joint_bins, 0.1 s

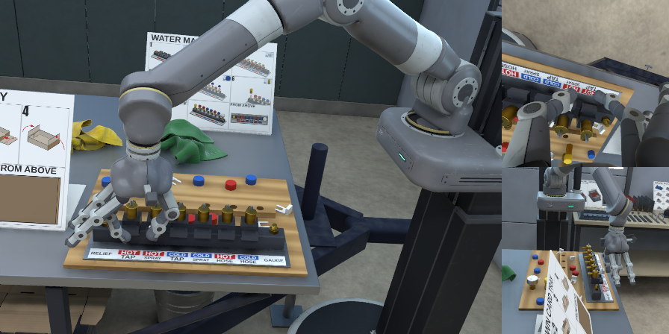R joints -14 55 3 69 -20 63 -8, 737 191 92, 5 1 -100, 99 15 5, 29, tips 0 -27 176, 30 124 157, 0 25 178, -30 119 162. Torso joints 837. Camera 699 988 707, -18 -85 -49, -98 15 10

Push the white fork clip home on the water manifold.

129 128 128 128 128 128 127 48 128 128 128 128 128 128 128 128 128 128 128 128 128
